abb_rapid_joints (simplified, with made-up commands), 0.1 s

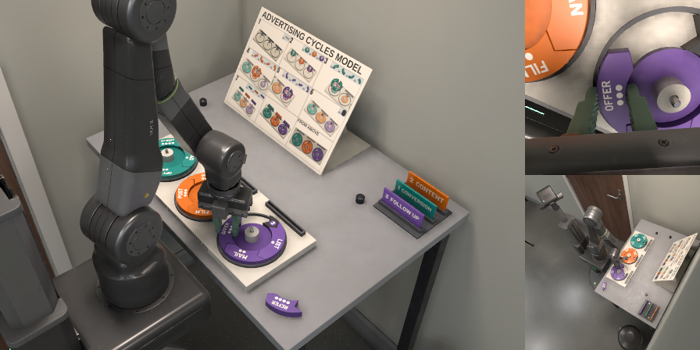R joints -11 22 133 0 25 -24, 290 -22 44, 0 0 -100, 57 -82 0, 30. Torso joints 468. Base. Camera -210 -767 1040, 46 57 -68, 77 -63 0
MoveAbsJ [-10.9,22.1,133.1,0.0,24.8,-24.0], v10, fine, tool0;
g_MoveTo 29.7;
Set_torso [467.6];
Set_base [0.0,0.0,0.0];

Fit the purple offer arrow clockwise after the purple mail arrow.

g_MoveTo 41.7;
Set_base [0.0,-0.1,0.0];
